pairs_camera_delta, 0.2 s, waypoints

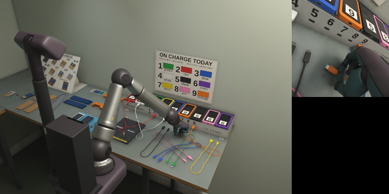R 204 235 1558, 0 87 50, 72 -34 60, 0, tips 17 37 106, 19 51 108, 7 44 71, -10 40 63, -21 39 57. Base. Camera 1802, 0 -87 -49

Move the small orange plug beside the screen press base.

position x=-17 y=-30 z=-25 rotation rx=+0.0 ry=-7.0 rz=-3.9 thumb thumb_x=+1 thumb_y=+6 thumb_z=-3 index index_x=+1 index_y=-5 index_z=-3 middle middle_x=+0 middle_y=+0 middle_z=-2 ring ring_x=+0 ring_y=+1 ring_z=-2 little little_x=+0 little_y=+1 little_z=-2 | base forward=+0 left=+0 turn_left=+0.0
